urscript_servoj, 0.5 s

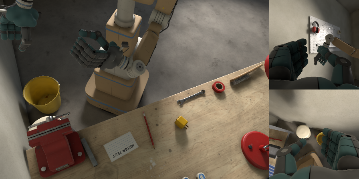R joints 3 16 122 1 -101 124, 470 -359 989, 41 -23 -88, -50 -87 -1, 56, tips 0 -42 181, 43 40 184, 14 40 184, -14 40 184, -43 40 184. L joints 2 -5 83 113 -80 -11, 442 -32 1114, 19 -87 45, -98 -22 -1, 50, tips 0 39 180, 43 -36 184, 14 -36 184, -14 -36 184, -43 -36 184. Torso joints 663. Camera 916 290 1707, -51 -7 -86, -34 93 13
servoj([0.0549, 0.2875, 2.1322, 0.0261, -1.7547, 2.1709]) # right
rq_move(163) # right
set_thumb([0.000, -0.042, 0.181]) # right
set_index([0.043, 0.040, 0.184]) # right
set_middle([0.014, 0.040, 0.184]) # right
set_ring([-0.014, 0.040, 0.184]) # right
set_little([-0.043, 0.040, 0.184]) # right
servoj([0.0411, -0.0865, 1.4523, 1.9732, -1.3982, -0.1904]) # left
rq_move(173) # left
set_thumb([0.000, 0.039, 0.180]) # left
set_index([0.043, -0.036, 0.184]) # left
set_middle([0.014, -0.036, 0.184]) # left
set_ring([-0.014, -0.036, 0.184]) # left
set_little([-0.043, -0.036, 0.184]) # left
set_torso([0.663])

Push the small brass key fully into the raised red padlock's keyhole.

servoj([0.0560, 0.2919, 2.1350, 0.0305, -1.7588, 2.1729]) # right
rq_move(164) # right
set_index([0.043, 0.039, 0.184]) # right
set_middle([0.014, 0.039, 0.184]) # right
set_ring([-0.014, 0.039, 0.184]) # right
set_little([-0.043, 0.039, 0.184]) # right
servoj([0.0394, -0.0857, 1.4645, 1.9676, -1.3948, -0.1794]) # left
rq_move(174) # left
set_thumb([0.000, 0.039, 0.181]) # left
set_index([0.043, -0.037, 0.184]) # left
set_middle([0.014, -0.037, 0.184]) # left
set_ring([-0.014, -0.037, 0.184]) # left
set_little([-0.043, -0.037, 0.184]) # left
set_torso([0.652])
